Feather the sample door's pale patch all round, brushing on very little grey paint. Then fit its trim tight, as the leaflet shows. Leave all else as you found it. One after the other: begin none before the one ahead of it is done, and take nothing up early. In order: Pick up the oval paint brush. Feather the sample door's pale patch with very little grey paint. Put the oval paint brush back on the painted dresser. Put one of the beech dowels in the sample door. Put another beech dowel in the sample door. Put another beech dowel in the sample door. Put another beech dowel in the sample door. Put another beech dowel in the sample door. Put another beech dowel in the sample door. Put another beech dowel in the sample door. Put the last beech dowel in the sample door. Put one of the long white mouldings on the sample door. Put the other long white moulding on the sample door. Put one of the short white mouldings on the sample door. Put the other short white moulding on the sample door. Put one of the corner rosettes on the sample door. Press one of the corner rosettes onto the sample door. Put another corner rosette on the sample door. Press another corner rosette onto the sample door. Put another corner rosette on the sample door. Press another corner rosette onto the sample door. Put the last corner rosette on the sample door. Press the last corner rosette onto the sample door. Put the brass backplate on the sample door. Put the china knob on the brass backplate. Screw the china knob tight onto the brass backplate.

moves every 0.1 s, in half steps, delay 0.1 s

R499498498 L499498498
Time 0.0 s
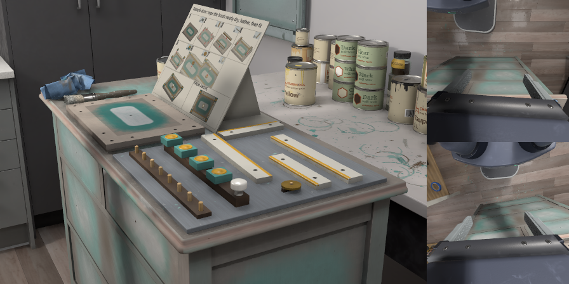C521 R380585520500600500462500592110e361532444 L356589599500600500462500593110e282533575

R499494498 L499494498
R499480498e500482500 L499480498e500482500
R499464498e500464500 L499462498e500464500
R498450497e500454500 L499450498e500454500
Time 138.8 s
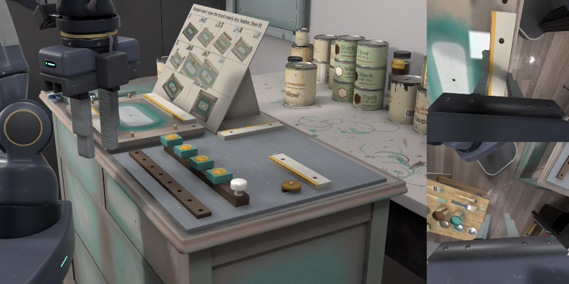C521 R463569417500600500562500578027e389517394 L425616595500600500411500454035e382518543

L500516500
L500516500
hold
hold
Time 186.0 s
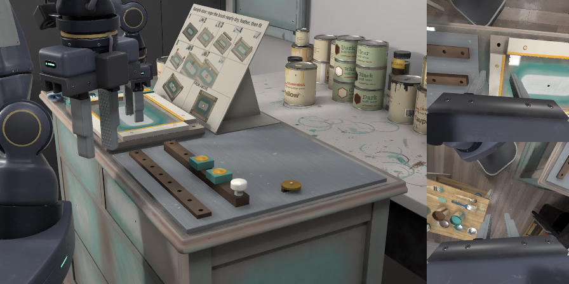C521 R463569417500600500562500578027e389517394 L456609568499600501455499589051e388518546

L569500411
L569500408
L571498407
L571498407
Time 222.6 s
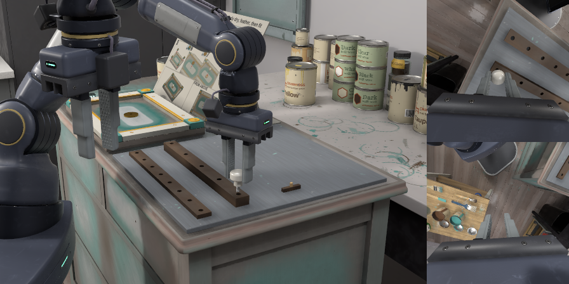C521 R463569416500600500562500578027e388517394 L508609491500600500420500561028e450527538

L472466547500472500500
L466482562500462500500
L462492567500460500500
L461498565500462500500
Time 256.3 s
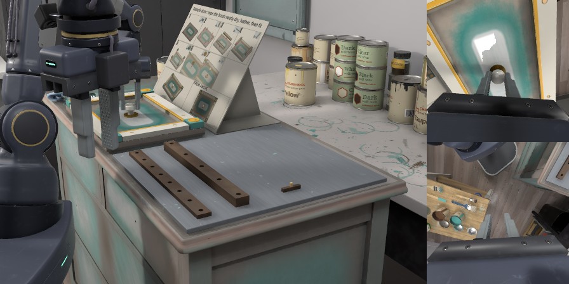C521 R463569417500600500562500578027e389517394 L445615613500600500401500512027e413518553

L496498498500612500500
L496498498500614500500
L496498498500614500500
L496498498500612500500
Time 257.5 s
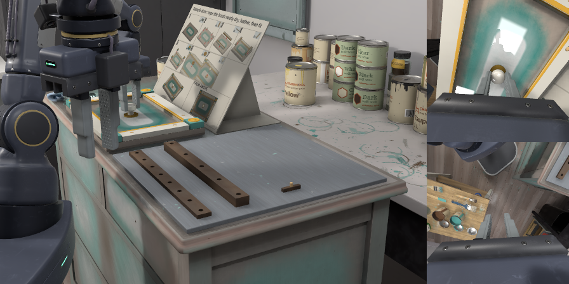C521 R463569417500600500562500578027e389517394 L445615613501600500584500554027e412518553

hold
hold
L497498500500500500514
L497498500500500500510
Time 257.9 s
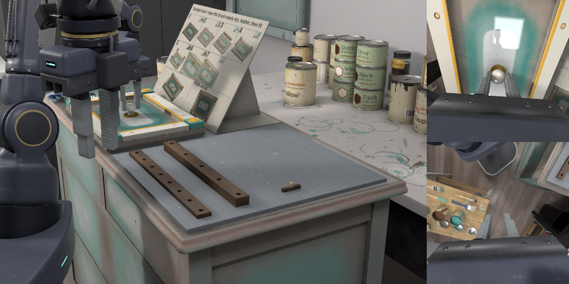C521 R463569417500600500562500578027e389517394 L445615613501600500590499544027e412518553

hold
hold
L499498498502492499500
L499498498502454499500
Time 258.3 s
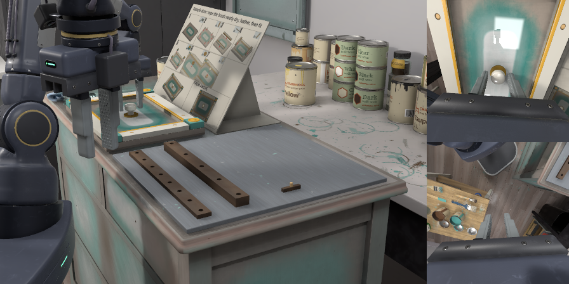C521 R463569417500600500562500578027e389517394 L445615613501600500589499546037e412518553

L499498498500412500500
L497498500500394500500
L497500500500390500500
L499500498500386500500
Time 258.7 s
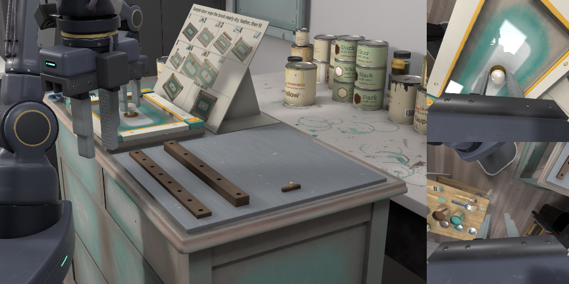C521 R463569417500600500562500578027e389517394 L444615613500600501538499593037e412518553

L499498498500386500500
L499498498500388500500
L497498500500390500500
L497498500500388500500
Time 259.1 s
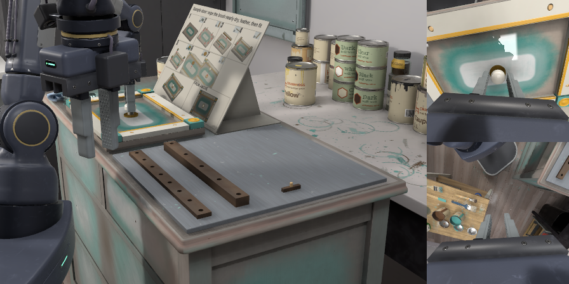C521 R463569417500600500562500578027e389517394 L445615613499600501457499590037e412518553

L499498498500388500500
L499500498499386498500
L499500498500388497500
L496498498500388500500
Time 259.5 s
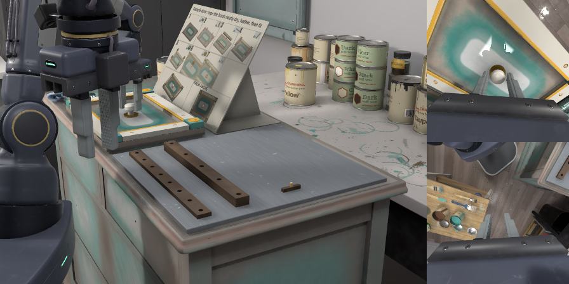C521 R463569417500600500562500578027e389517394 L445615613500600500405500531037e413518553

L498498497500388500500
L499498498500386500500
L499500498500386500500
L499498498500386500500
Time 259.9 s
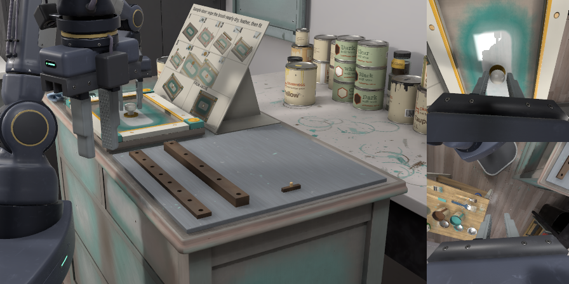C521 R463569417500600500562500578027e389517394 L445615613499600500413499451037e413518553

L499498498500386500500
L497498500502386499500
L497500500502390499500
L499498498500388500500
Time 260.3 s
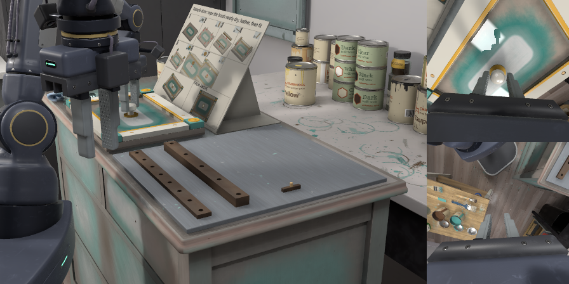C521 R463569417500600500562500578027e389517394 L445615613500600500477500403037e413518553

L499498498500396500500
L497498500500432500500
hold
L499500498502496499500
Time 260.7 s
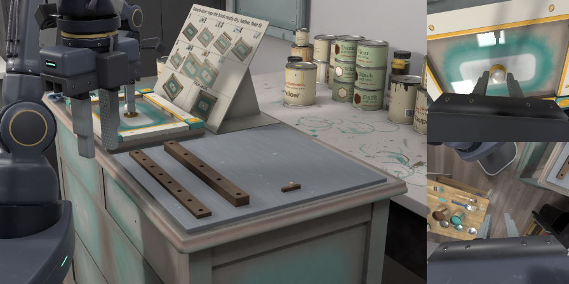C521 R463569417500600500562500578027e389517394 L444615613500600499526499404037e413518553

L499500498502500499494
hold
hold
hold
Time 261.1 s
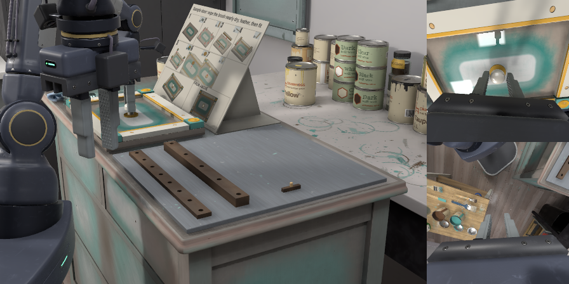C521 R463569417500600500562500578027e389517394 L445615613500600500526500404033e413518553

L499498498500500500494
hold
L499498498500500500494
hold
L499498498500508500494
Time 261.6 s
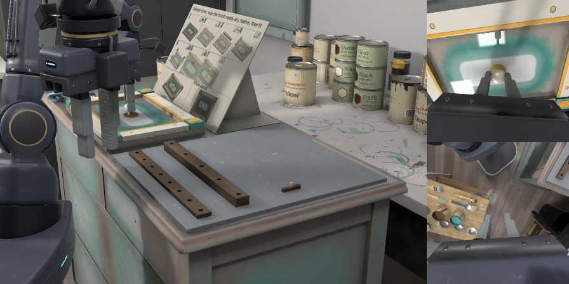C521 R463569417500600500562500578027e389517394 L445615613500600500526500404028e413518553

L499498498500546500500
L499498498500586500500
L499498498500608500500
L499498498500614500500
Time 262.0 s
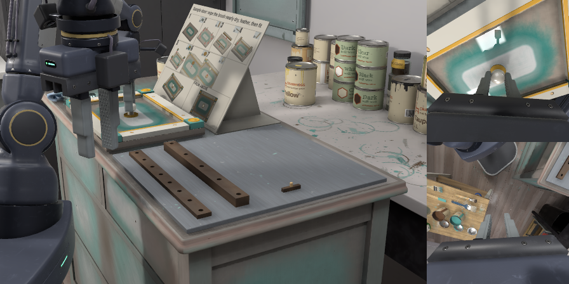C521 R463569417500600500562500578027e389517394 L445615613500600500476500403028e413518553

L499498498498614501500
L499498498500612500500
L498498497500612500500
L498498497500614500500
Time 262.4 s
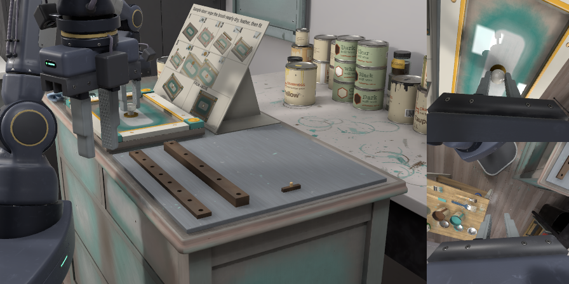C521 R463569417500600500562500578027e389517394 L445616613500600500412500452028e413518553

L498498497501614502500
L498498497501614502500
L498498497498612501500
L498498497498614501500
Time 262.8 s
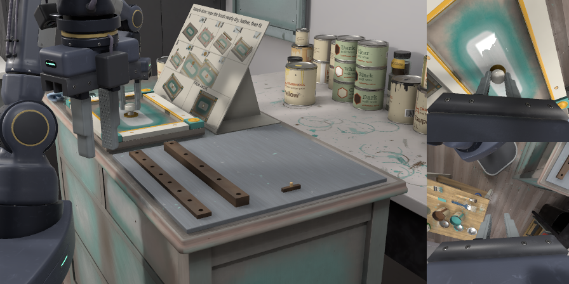C521 R463569417500600500562500578027e389517394 L445616613500600500405500532028e413518553

L496498498500612503500
L496498498501612502500
L496498498501614502500
L496498498501614502500
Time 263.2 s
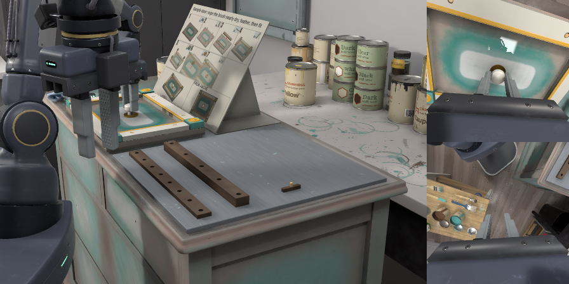C521 R463569417500600500562500578027e389517394 L445616613500600500459500591029e412518553

L496498498501614502500
L499498498500618500500
L496498498500618500504
L499498498500618500500
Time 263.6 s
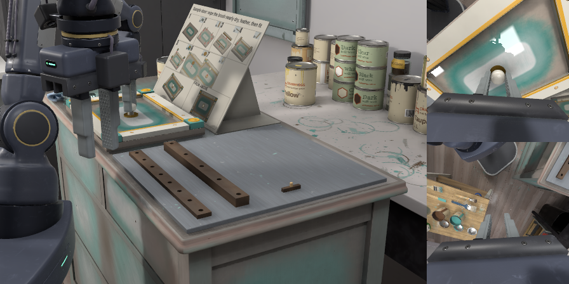C521 R463569417500600500562500578027e389517394 L444616613500600500538500593029e412518553

L500498497500616500500
L499498498500610500500
L497498500500570500500
L499498498500530500500
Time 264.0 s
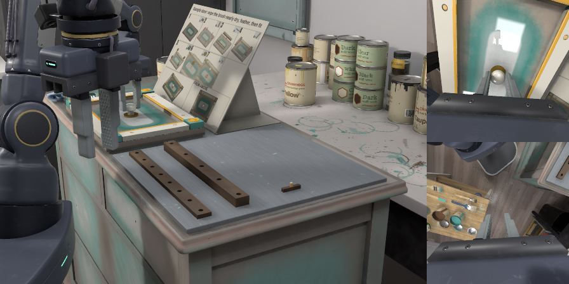C521 R463569417500600500562500578027e389517394 L445616613501600500588499547029e412518553

L498498497
hold
L499498498500502500504
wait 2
L499498498500502500490
L499498498500506500500
L499498498500528500500
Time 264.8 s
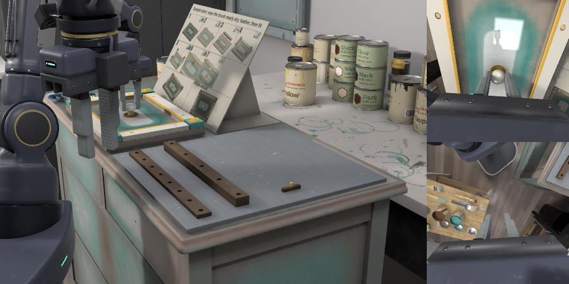C521 R463569417500600500562500578027e389517394 L445616613500600501589499545028e412518553

L499498498500556500500
L498498497500570500500
L498498497500566500500
L497498500500546500500
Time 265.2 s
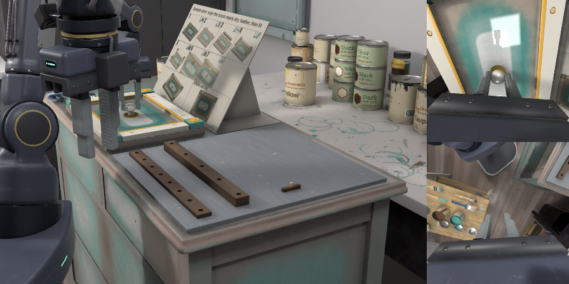C521 R463569417500600500562500578027e389517394 L445616613500600500599499511029e412518553

L497498500
hold
hold
L499498498500504500516
hold
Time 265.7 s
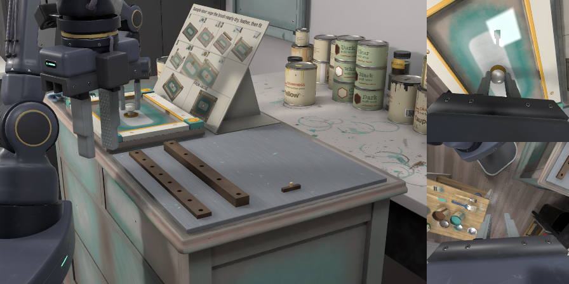C521 R463569417500600500562500578027e389517394 L445616613501600500600499498028e412518553

hold
hold
hold
L497498500
L497492500
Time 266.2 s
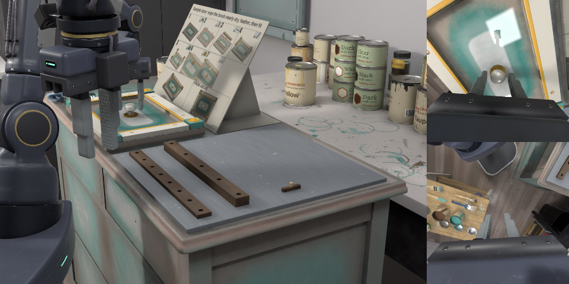C521 R463569417500600500562500578027e389517394 L445615613500600500600500497044e412518553

L497482500
L498470497500496500500
L496460495500488500500
L493452493500478500500
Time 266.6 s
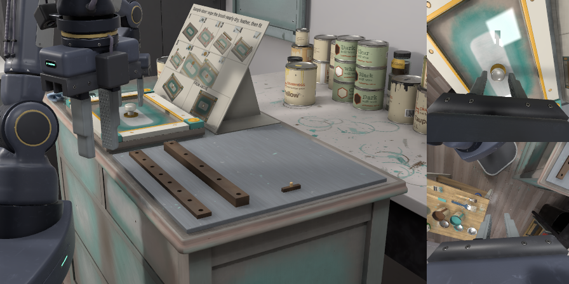C521 R463569417500600500562500578027e389517394 L445611613500600500600500499044e409517551

L489448488500468500500
L482452478500464500540
L476458470500462500540
L470466465500462500540
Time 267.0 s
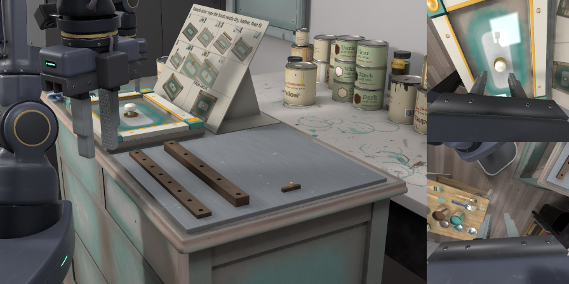C521 R463569417500600500562500578027e389517394 L442601610500600501598500522044e401516546

L469474461500462500540
L465478459500460500540
L464482457498462501532
L466484456497462500500
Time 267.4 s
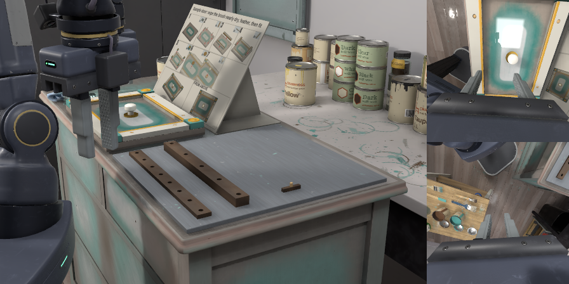C521 R463569417500600500562500578027e389517394 L435596602500600501587499549080e391515539

L466482456499462498500e463500455
L466482456500462500500
L464482457498462501500
L466484460498462501500
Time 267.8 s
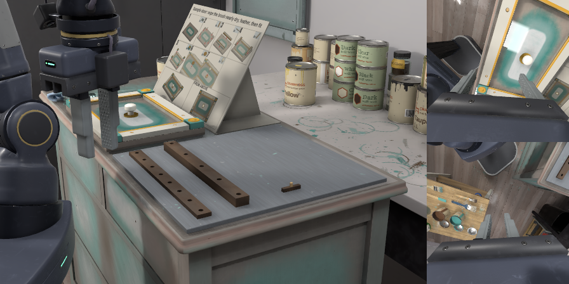C521 R463569417500600500562500578027e389517394 L428592592500600501570499571090e383515529

L473486466500462500500
L477490472500462500500
L484492482500462500500
L490496490497472500500
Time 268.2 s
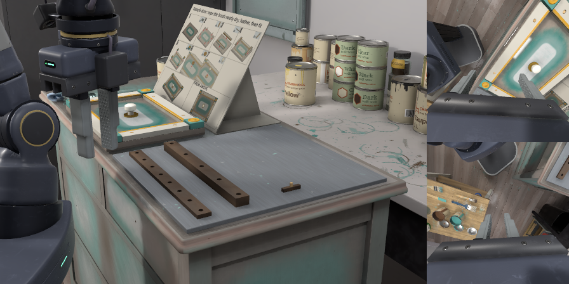C521 R463569417500600500562500578027e389517394 L423590586500600501548499588090e380516522

L496498495497486500500
L499498498500496500500
hold
L498500501
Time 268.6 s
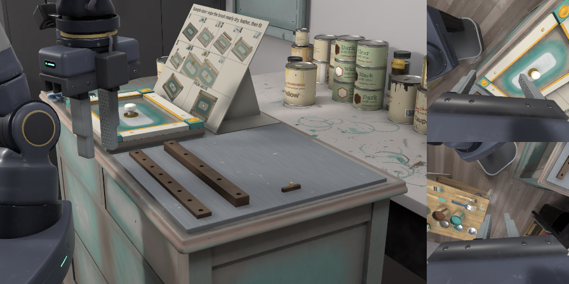C521 R463569417500600500562500578027e389517394 L422589585500600500539500592090e380516521

hold
hold
hold
hold
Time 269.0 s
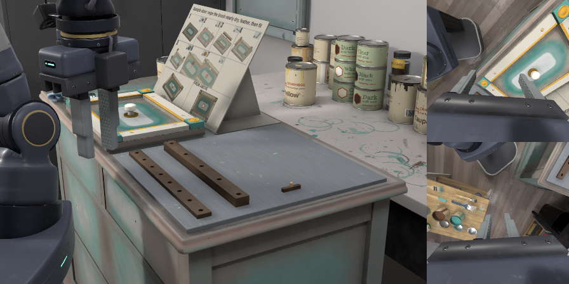C521 R463569417500600500562500578027e389517394 L422590585500600500539500592090e380516521

hold
hold
hold
hold
